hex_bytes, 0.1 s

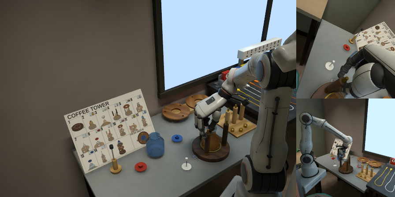R 220 780 943, -1 100 -2, -99 -1 -15, 0, tips 8 51 177, 36 79 178, 10 63 99, -14 59 88, -31 58 79. Base. Camera 935, -4 52 85, 100 7 0

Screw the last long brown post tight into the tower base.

800800800800800800FFF8128007F77E58087F6800800800800800800800800800800800800
